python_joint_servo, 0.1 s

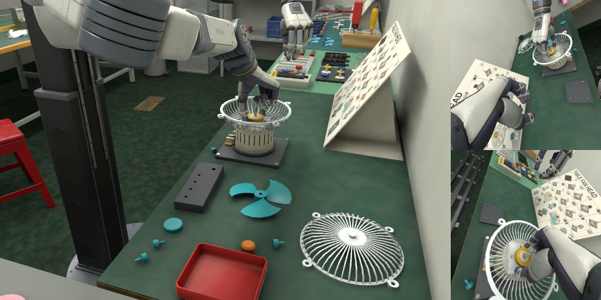R joints 81 35 -105 119 52 -44 35, 428 -1 101, 0 -1 -100, 47 88 -1, 29, tips 15 16 125, 15 77 126, 6 43 74, -10 41 66, -21 39 60. L joints 37 69 -36 117 91 -65 -24, 460 259 191, 0 0 -100, -50 87 0, 24, tips 15 -27 124, 24 -66 126, 7 -67 125, -10 -41 66, -21 -39 60. Torso joints 729. Base. Camera 628 -820 459, -28 83 -48, 95 32 0
right.servo_j([1.416, 0.612, -1.834, 2.073, 0.915, -0.776, 0.615])
right.gripper.move(0.029)
right.move_thumb(0.015, 0.016, 0.125)
right.move_index(0.015, 0.077, 0.126)
right.move_middle(0.006, 0.043, 0.074)
right.move_ring(-0.010, 0.041, 0.066)
right.move_little(-0.021, 0.039, 0.060)
left.servo_j([0.645, 1.212, -0.624, 2.045, 1.590, -1.142, -0.414])
left.gripper.move(0.024)
left.move_thumb(0.015, -0.027, 0.124)
left.move_index(0.024, -0.066, 0.126)
left.move_middle(0.007, -0.067, 0.125)
left.move_ring(-0.010, -0.041, 0.066)
left.move_little(-0.021, -0.039, 0.060)
torso.move(0.729)
base.move(0.000, 0.000, 0.000)

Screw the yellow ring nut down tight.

right.servo_j([1.548, 0.583, -1.964, 1.981, 1.311, -0.569, 0.103])
right.move_thumb(0.015, 0.015, 0.124)
right.move_index(0.015, 0.078, 0.126)
right.move_little(-0.021, 0.039, 0.059)
left.servo_j([0.646, 1.212, -0.623, 2.046, 1.591, -1.144, -0.413])
left.gripper.move(0.025)
left.move_index(0.024, -0.066, 0.125)
left.move_ring(-0.010, -0.041, 0.065)
base.move(0.000, 0.000, -0.001)
